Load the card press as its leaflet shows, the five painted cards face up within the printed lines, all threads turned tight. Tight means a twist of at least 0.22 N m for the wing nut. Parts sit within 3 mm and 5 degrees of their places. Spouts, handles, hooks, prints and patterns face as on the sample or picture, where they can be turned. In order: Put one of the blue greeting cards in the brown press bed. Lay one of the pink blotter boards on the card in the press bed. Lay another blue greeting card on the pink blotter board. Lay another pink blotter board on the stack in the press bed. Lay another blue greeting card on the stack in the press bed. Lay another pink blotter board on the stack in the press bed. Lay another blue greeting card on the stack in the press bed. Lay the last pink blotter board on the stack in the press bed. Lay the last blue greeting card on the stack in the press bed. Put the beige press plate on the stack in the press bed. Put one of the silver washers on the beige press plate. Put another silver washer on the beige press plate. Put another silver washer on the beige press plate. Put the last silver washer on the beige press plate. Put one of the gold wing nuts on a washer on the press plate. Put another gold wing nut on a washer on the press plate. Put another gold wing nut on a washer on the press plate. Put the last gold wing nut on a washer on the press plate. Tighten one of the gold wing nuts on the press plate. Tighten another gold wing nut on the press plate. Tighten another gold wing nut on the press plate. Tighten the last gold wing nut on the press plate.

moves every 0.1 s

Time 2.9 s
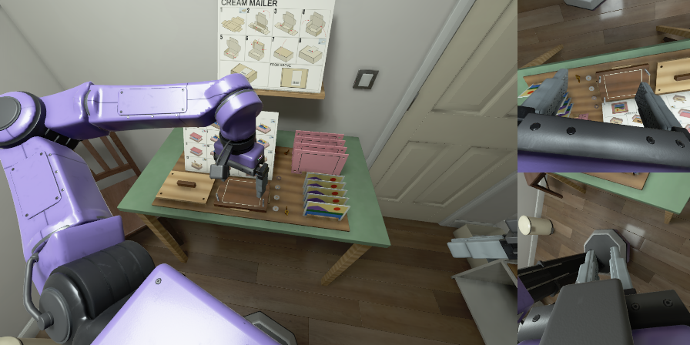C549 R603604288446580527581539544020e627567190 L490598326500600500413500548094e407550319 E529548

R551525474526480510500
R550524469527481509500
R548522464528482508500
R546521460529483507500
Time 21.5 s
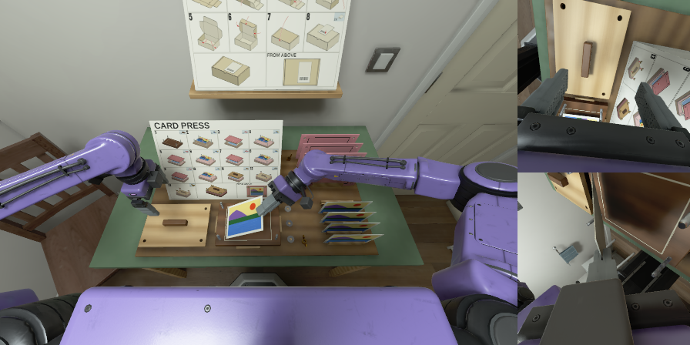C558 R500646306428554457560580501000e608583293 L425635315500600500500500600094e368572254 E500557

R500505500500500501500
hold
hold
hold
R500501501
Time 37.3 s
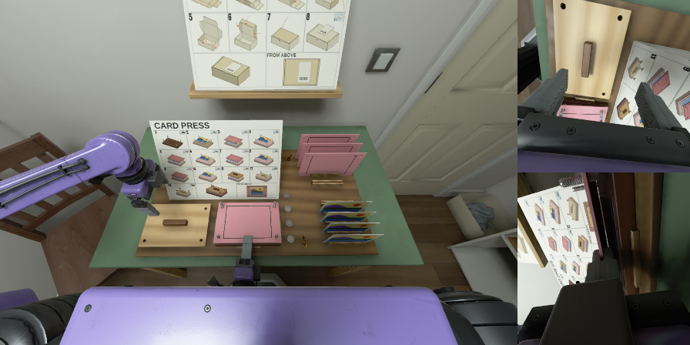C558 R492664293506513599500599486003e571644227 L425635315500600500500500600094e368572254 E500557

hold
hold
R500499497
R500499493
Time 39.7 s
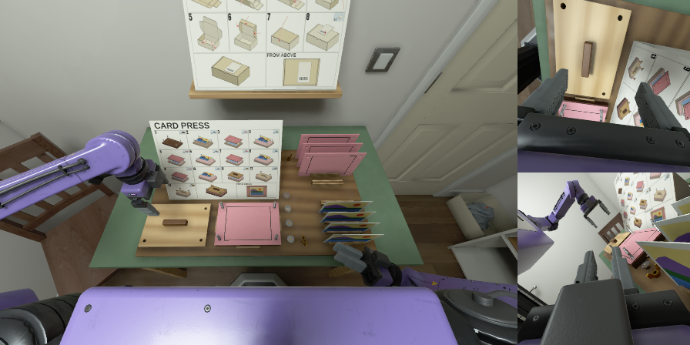C558 R556643278408484536522554581024e634577239 L425635315500600500500500600094e368572254 E500557

R576510489514484477500
R576509495515484477500e499474486
R575508502516484477500e498479493
R574508509517484476500
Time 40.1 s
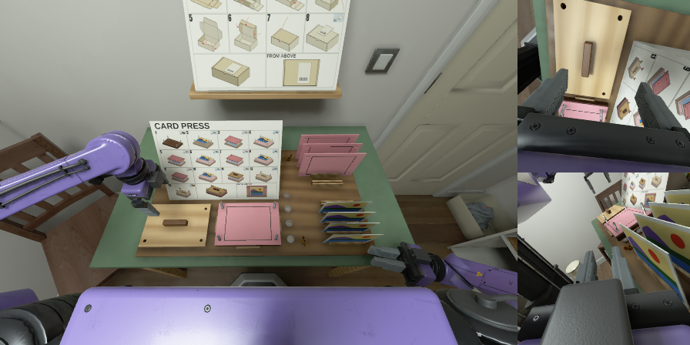C558 R581646276402505518518533593024e634567233 L425635315500600500500500600094e368571255 E500557

R570509518518484475500
R566509527519484474500
R552512531518485475500
R534515533516487477500
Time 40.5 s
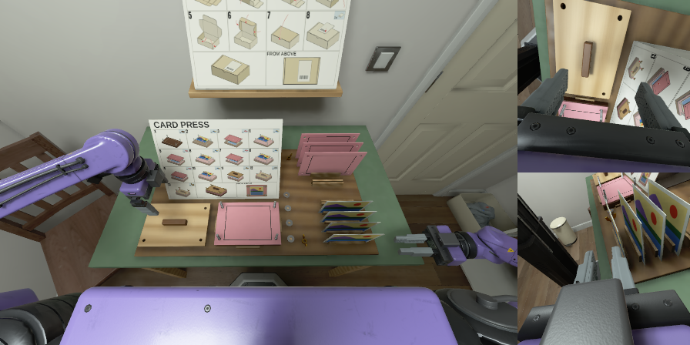C558 R601649284405530504507509599024e634566233 L425634315500600500500500600094e368571254 E500557

R508519528512490483500
R484521519508494489500
R468522510504497494500
R462520503
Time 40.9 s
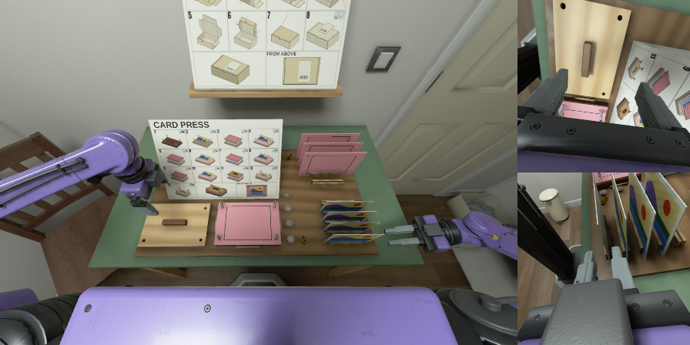C558 R597656290409542500500500600024e634569236 L425634315500600500500500600094e368571254 E500557

R467516501
R475511500
R485506500500500500500
R493503500
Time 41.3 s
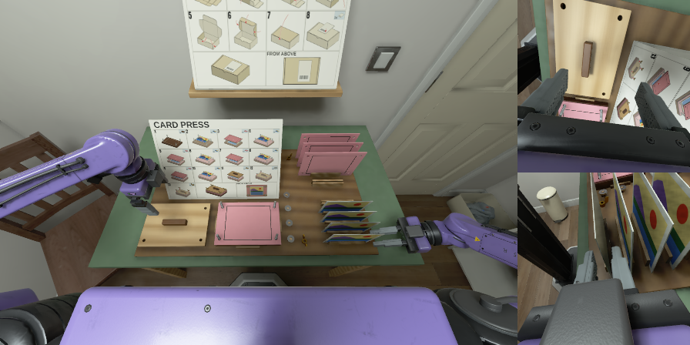C558 R589659290409542500500500600024e634571237 L425634315500600500500500600094e368571254 E500557

hold
hold
R500500500500500500476
hold
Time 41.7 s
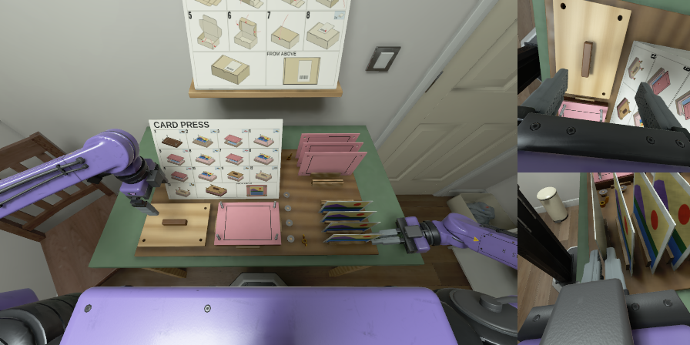C558 R589659291409542500500500600001e634571237 L425634315500600500500500600094e368571254 E500557

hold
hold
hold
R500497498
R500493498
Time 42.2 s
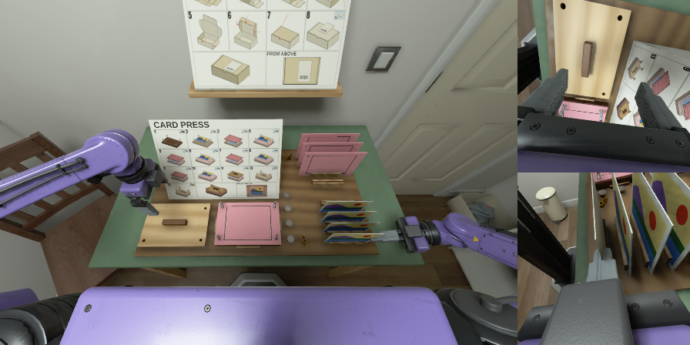C558 R589659291409542500500499600000e634571237 L425634315500600500500500600094e368571254 E500557

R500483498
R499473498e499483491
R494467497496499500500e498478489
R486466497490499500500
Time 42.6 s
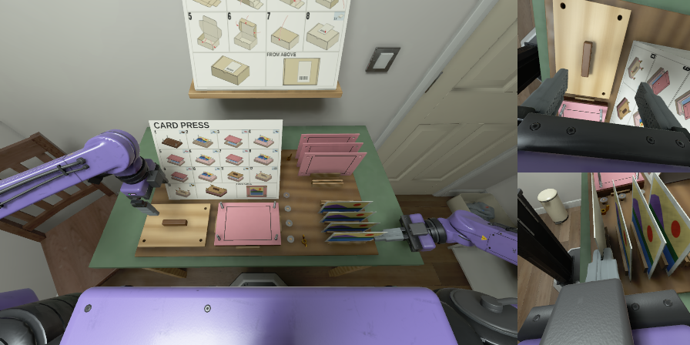C558 R588653290410543500500500600002e634567234 L425635315500600500500500600094e368572254 E500557

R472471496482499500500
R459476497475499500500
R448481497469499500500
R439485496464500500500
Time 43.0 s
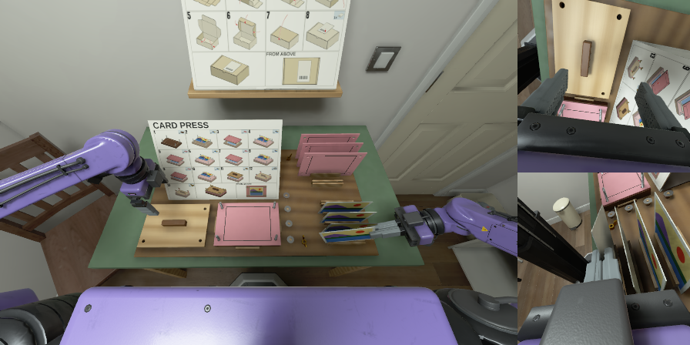C558 R578643290410543491501522598006e633564232 L425635314500600499500501600094e367571253 E500557

R432489498462500498500
R430493501461500496500
R430496506461501495500
R432499510461502493500
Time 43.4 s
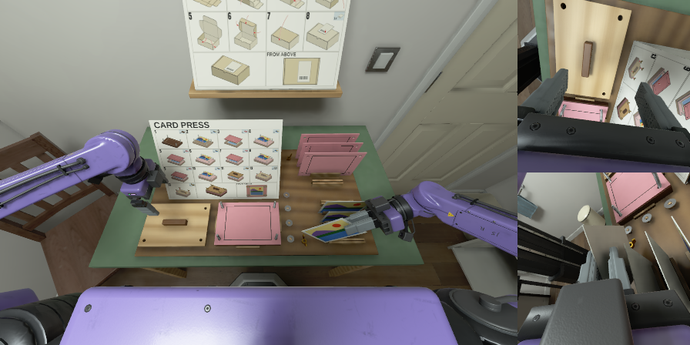C558 R558639294411540477504557582018e635572241 L425635315500600500500500600094e368572254 E500557

R433499513462503491500
R435496517464504489500
R437496520467505487500
R437498521470507485500
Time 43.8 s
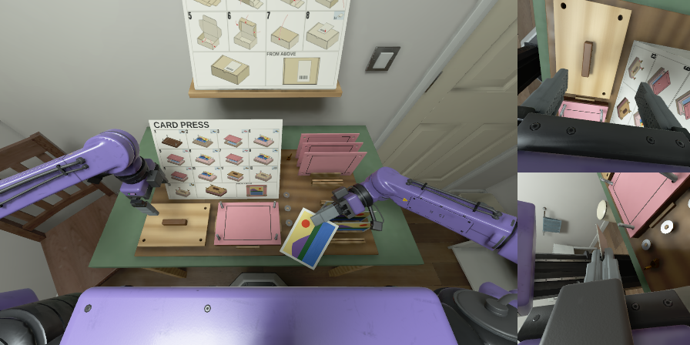C558 R536639299415538464515584553004e631587256 L425635315500600500500500600094e367572255 E500557

R437500520472508483500e472530550
R438502518474509480500e469524549
R440503514476510479500e466518549
R442505511478511477500e465510548
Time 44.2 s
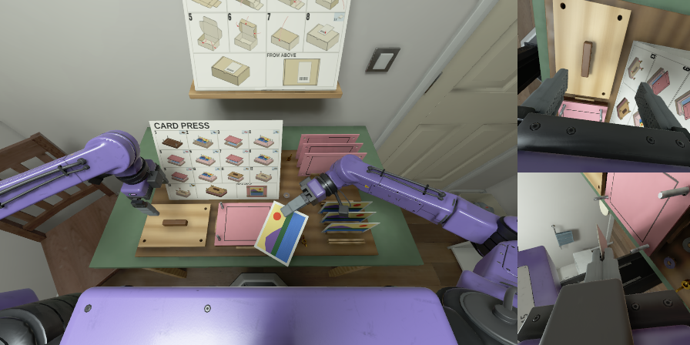C558 R516640304420543458537590523004e621597273 L425635315500600500500500600094e368572254 E500557

R450509507481510479500e468506541
R462514505486508483500
R476517503491506489500
R488515501496503494500
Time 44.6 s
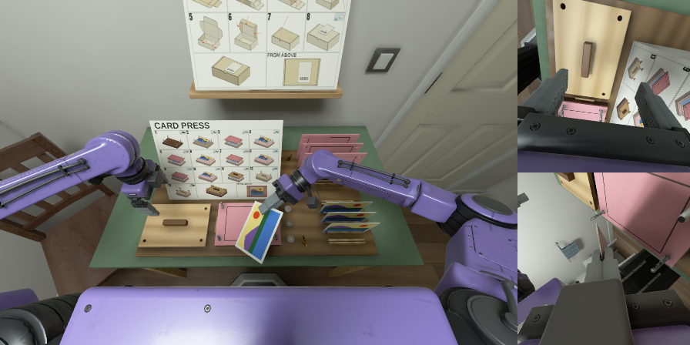C558 R502644306426552457556583502004e611599285 L426635315500600500500500600094e368572254 E500557

R496511500
R500506500
hold
hold
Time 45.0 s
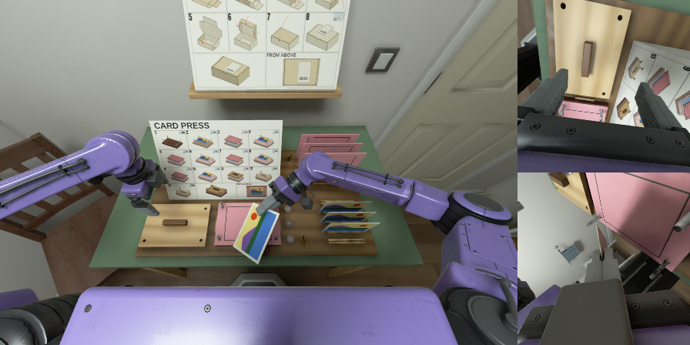C558 R500646306427553457558581501004e610599286 L425635315500600500500500600094e368572254 E500557

hold
R499499500502504500500
R499499501505508500500
R498499502510515500500
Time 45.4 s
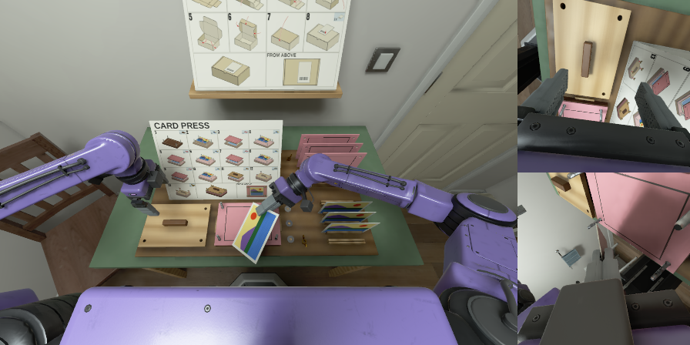C558 R500646307425554463558581500004e611599285 L425635315500600500500500600094e368572254 E500557

R497499503514521500500
R497498504517525500500e522492477
R497498504518526501500e519489480
R497498504517525501500e516491483
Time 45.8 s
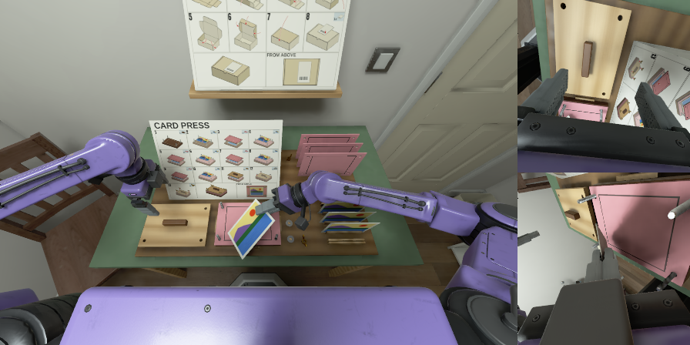C558 R499647308419559495559581499004e618596278 L425635315500600500500500600094e368572254 E500557

R497498503516523502500e511500483
R497499503516522502500e506519476
R498501503516522501500e502536468
R499502504517523501500
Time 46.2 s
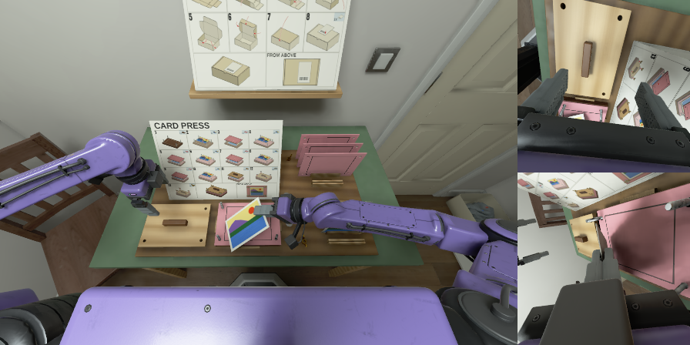C558 R498647308421556525558582499004e621600271 L425635315500600500500500600094e368572254 E500557

R500503506517524501500
R501502506514521501500e489543461
R500501505511516501500e483546452
R502502504507511500500e483541451
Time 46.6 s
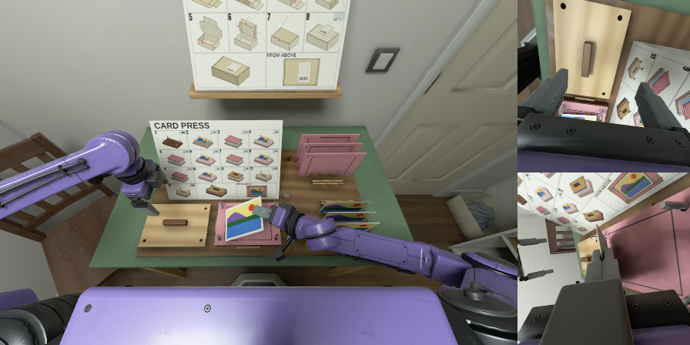C558 R498647310428549549556583499004e618615259 L425635315500600500500500600094e368572254 E500557

R503503503504507499500e487528463
hold
hold
hold
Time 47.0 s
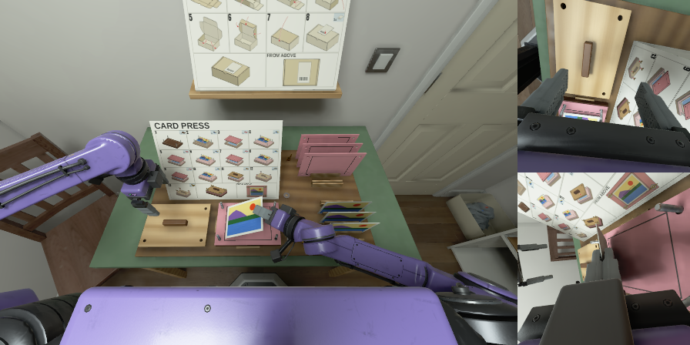C558 R498648310431549554557582498004e614622250 L425636315500600500500500600094e368572254 E500557

hold
R500501500
R500502500
R500504500e498504495
R500505500e497505492
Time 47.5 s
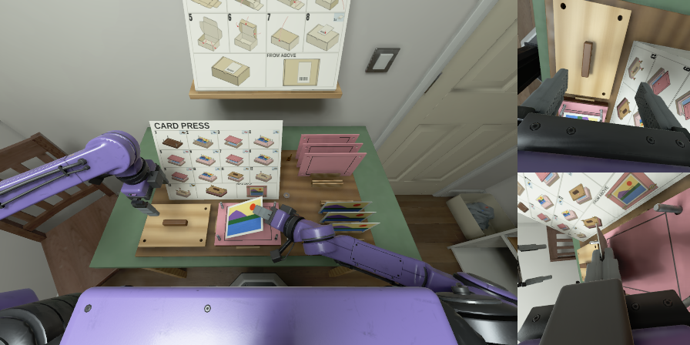C558 R498649310431549554557582498004e614622249 L425636315500600500500500600094e368572254 E500557

R500505500e497505492
R500504500e497504494
Re498503497
R500501500500500500510
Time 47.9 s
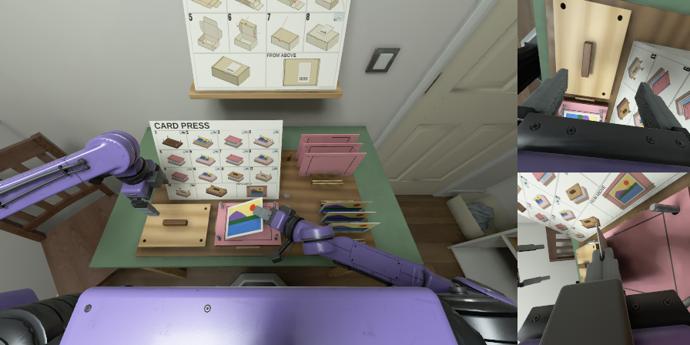C558 R498650310431549554557582498004e613623247 L425635315500600500500500600094e368572254 E500557

hold
hold
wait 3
R505507500e501500491
R511515500e502500483
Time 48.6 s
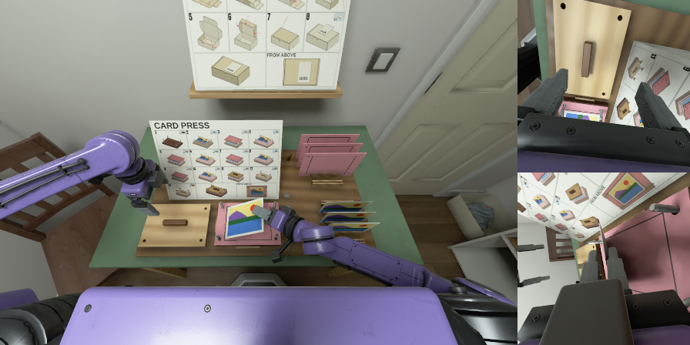C558 R499650310431549554557582498014e613623246 L425635315500600500500500600094e368572254 E500557

R517521500e505497478
R521523500e507494479
R520525500e506494481
R518525500e504496484
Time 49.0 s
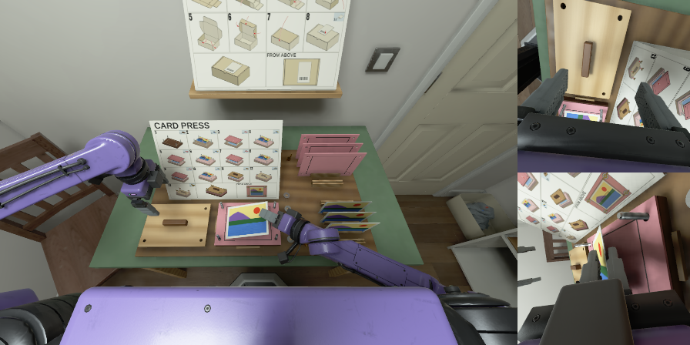C558 R505658310431549553557582498014e615622240 L425635315500600500500500600094e368572254 E500557

R520519501e508491488
R526510500e515482493
R531497500e523471497
R532486502501499499510e526464503
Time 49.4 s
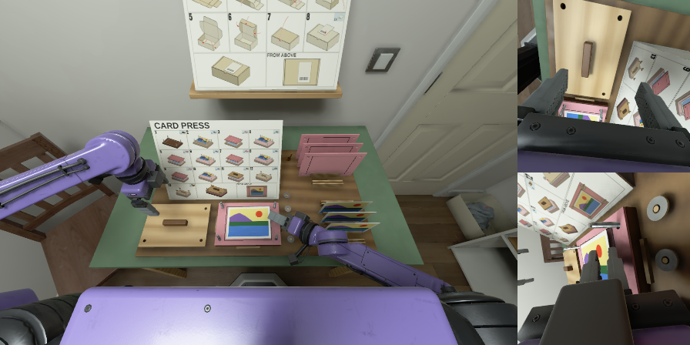C558 R513662310431549554557582498014e619617236 L425635315500600500500500600094e368572254 E500557

R520480508506492494500e523464521
R507479517512484487500e517469539
R500480523516477481500e511471549
R501481526517475478500
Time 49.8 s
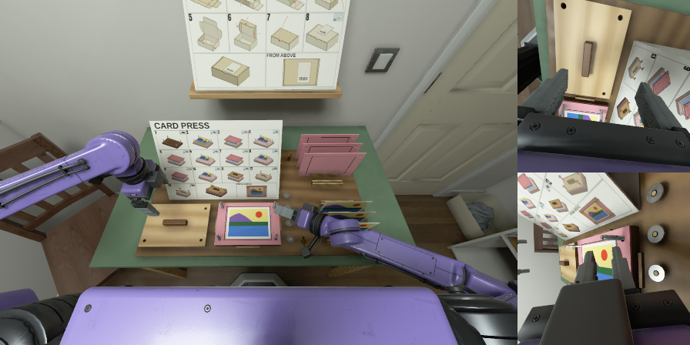C558 R517656315429551549565575516024e626606246 L425635315500600500500500600094e368572255 E500557

R507481527516474476500
R512481527515474476500
R518480528513474474500
R522480529511473474500
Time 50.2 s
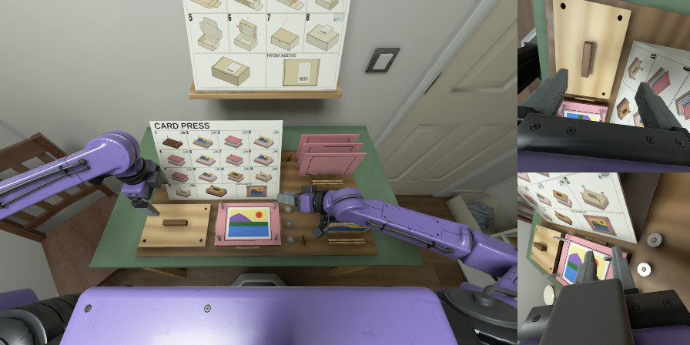C558 R520650324432563538573549547024e627597259 L425636315500600500500500600094e368572255 E500557

R527480530508473473500
R531479530506473473500e495488524
R536479529505473472500
R540480529504473473500
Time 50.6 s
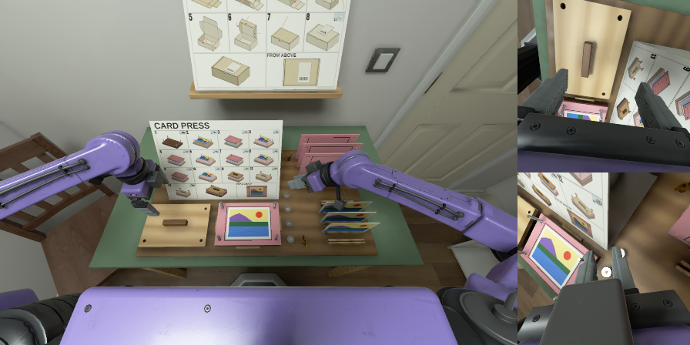C558 R530643334445580526566522572024e626592267 L425635315500600500500500600094e368572254 E500557

R544481530502473473500
R547482531501473473500
R549483532499473473500e485490529
R551483533498472473500e483491529
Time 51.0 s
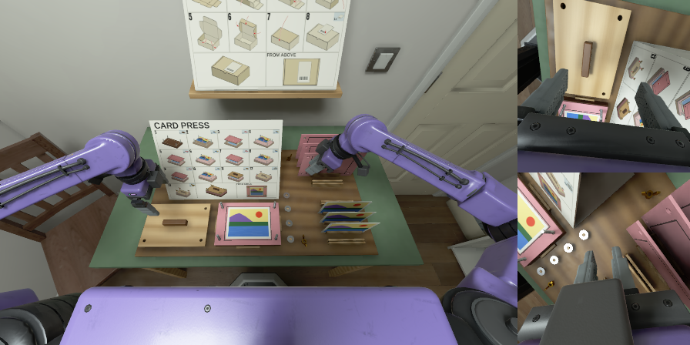C558 R546637344466593513544503590024e622587276 L425635315500600500500500600094e368572254 E500557

R552485532497471474500e481490530
R551488532497471475500e481492527
R545496528497474479500
R536505522497479483500
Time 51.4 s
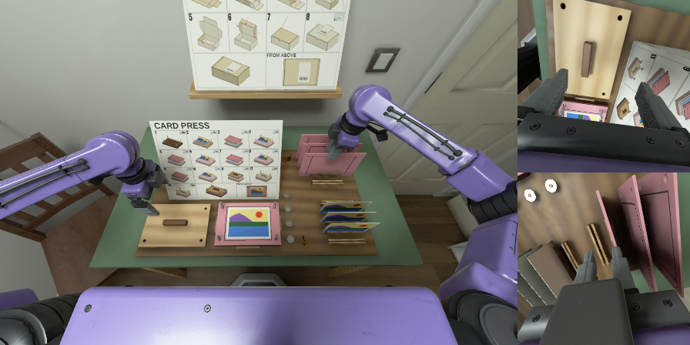C558 R562633355490599503512498599024e616585285 L425635315500600500500500600094e368572254 E500557

R523517514498487489500
R512526508499493494500
R505527503
R502521501
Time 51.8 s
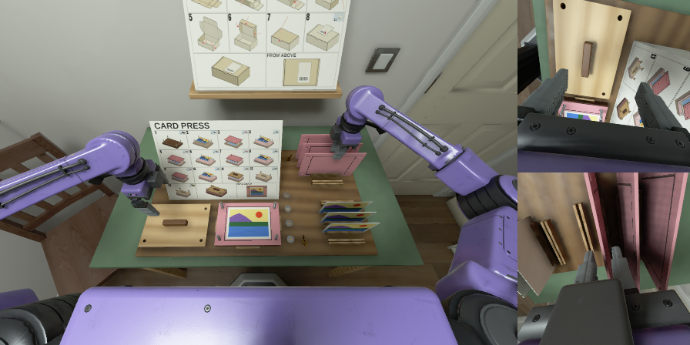C558 R568639358500600500499500600024e614586288 L425636315500600500500500600094e368572254 E500557

R500512500
hold
hold
hold
